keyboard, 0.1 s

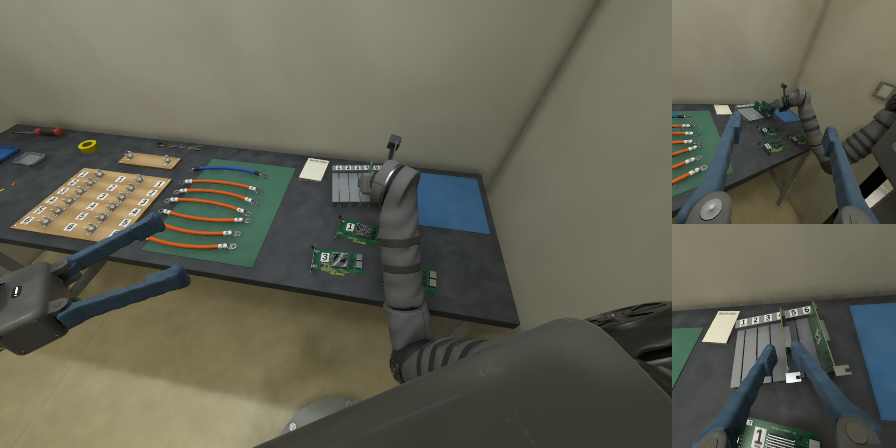R 102 496 568, -3 63 78, 100 4 1, 23. L -237 304 213, 78 7 62, 62 -17 -76, 124. Camera 572, 0 77 64, 100 0 0

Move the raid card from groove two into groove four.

R> d1 r9 s4 i1 z8
